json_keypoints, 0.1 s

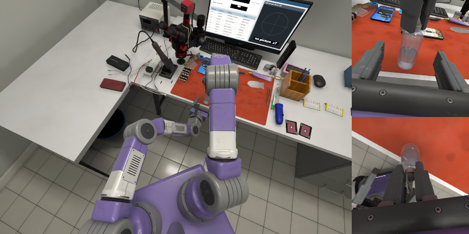R 511 -425 106, 0 0 -100, -5 -100 0, 18. L 472 -383 75, 66 -73 -17, -74 -67 0, 80. Camera 31 -24 885, 45 -18 -88, -37 -93 0
{"right": {"points": [510.4, -425.5, 226.5, 511.5, -406.1, 106.5, 509.5, -444.5, 106.4]}, "left": {"points": [392.6, -294.8, 96.0, 434.5, -416.2, 75.4, 508.8, -349.3, 75.4]}}

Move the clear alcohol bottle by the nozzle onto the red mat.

{"right": {"points": [510.4, -425.3, 226.9, 511.1, -415.2, 106.9, 510.0, -435.1, 106.9]}}
